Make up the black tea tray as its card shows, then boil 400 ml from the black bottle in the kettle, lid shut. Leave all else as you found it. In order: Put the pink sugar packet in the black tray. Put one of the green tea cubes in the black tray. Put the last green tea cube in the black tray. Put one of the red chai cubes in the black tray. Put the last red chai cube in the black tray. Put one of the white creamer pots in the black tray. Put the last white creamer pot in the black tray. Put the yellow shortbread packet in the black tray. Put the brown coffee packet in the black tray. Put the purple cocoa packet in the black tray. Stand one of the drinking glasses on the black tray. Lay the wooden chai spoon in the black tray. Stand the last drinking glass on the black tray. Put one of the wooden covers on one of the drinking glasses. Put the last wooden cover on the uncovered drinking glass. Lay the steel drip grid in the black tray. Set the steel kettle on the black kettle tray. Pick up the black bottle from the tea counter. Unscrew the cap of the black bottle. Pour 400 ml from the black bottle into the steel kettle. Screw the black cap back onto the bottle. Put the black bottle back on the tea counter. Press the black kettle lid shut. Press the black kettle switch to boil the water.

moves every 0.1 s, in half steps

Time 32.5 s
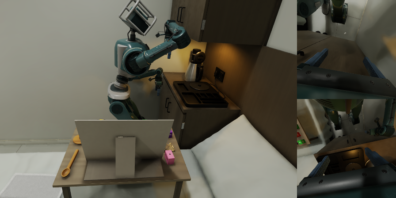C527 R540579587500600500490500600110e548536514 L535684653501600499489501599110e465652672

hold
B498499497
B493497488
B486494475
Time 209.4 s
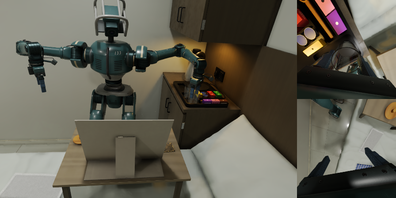C527 R356611486500600500559500419110e309571542 L586628527500600500436500423075e564569599

hold
L500508500
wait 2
L502500499500500500500
hold
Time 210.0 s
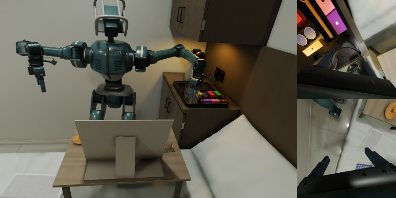C527 R356611487500600500559500419110e309571542 L586628528501600499437500423074e564570600

hold
hold
L500502500500500500513
hold
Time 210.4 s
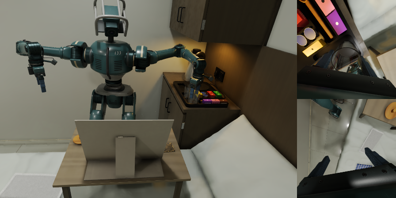C527 R356611486500600500559500419110e309571542 L586628527501600499437500423082e564570600

hold
hold
L500498500
L498492501502500501500
L498482499
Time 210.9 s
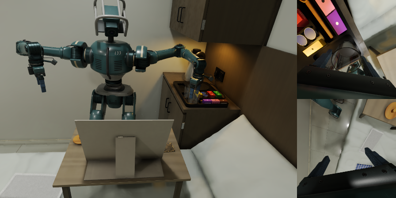C527 R356611486500600500559500419110e309571542 L586628528501600500437500423087e564570600

L497458497
L497430495
L486426485501496502500
L469442469503492505500e517502469
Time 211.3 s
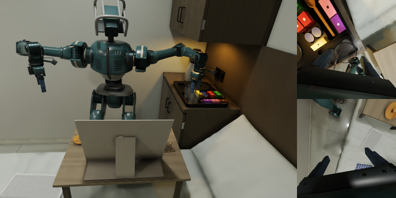C527 R356611486500600500559500419110e309571542 L584616526500600500437500422087e564568598

L445468446504486507500e526506448
L422488425504480507483e532512425
L407500415506478509500
L398506411507476511500
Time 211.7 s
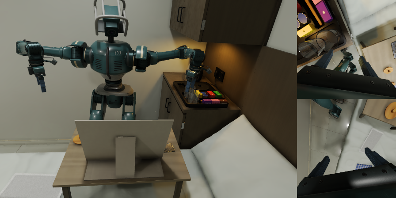C527 R356611486500600500559500419110e309571542 L570611512494600503448500415076e571570584

L393512416505476511500
L390518421505476511500
L390520428503476512500
L396522436503476512500
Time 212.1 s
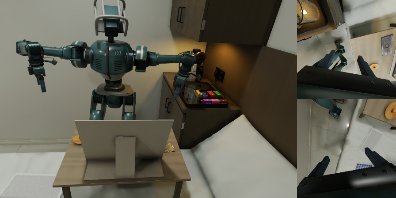C527 R356611486500600500559500419110e309571542 L547614495485599506463500407070e575576563

L415520452503480510500
L435516465502486506500
L450512474499490504500
L454512475500490506500
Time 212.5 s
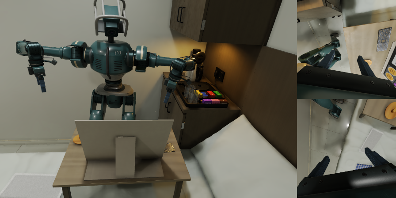C527 R356611486500600500559500419110e309571542 L532618487479598505474500404070e574581551

L439518466500488508500
L418526455502484508500
L398534444503480510500
L393540437503478510500e467534414
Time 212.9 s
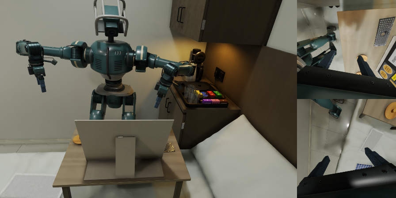C527 R356611486500600500559500419110e309571542 L516623478473596504485500401070e571587537

L392546433501478510500
L391550431499480511500
L395554432499480511500
L399556429498482509500
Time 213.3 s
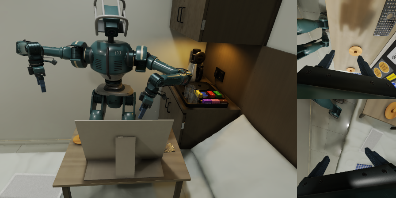C527 R356611486500600500559500419110e309571542 L496631466466594501498500400070e561595520

L409556435498484507500
L419554445498486507500
L444546459498490507500
L471536477499494502500
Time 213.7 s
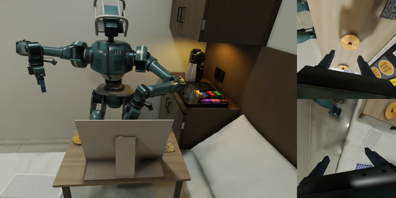C527 R356611486500600500559500419110e309571542 L477642453460592497509500400070e550603508

L489522490
hold
hold
L502500499
hold
